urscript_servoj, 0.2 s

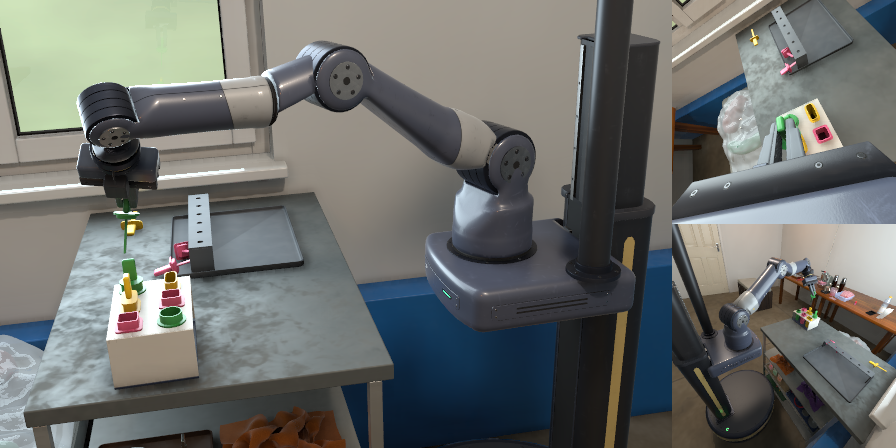R joints -16 64 22 -41 102 111, 692 39 279, 2 -66 -75, -98 13 -14, 9. Torso joints 519. Base. Camera 588 1259 683, -17 -92 -36, -98 20 -4
servoj([-0.2860, 1.1257, 0.3821, -0.7084, 1.7863, 1.9346])
rq_move(234)
set_torso([0.519])
set_base([0.000, 0.000, 0.0000])

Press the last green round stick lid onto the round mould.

servoj([-0.3821, 1.1353, 0.3736, -0.8118, 1.8901, 1.8640])
rq_move(255)
set_base([0.000, 0.000, -0.0002])
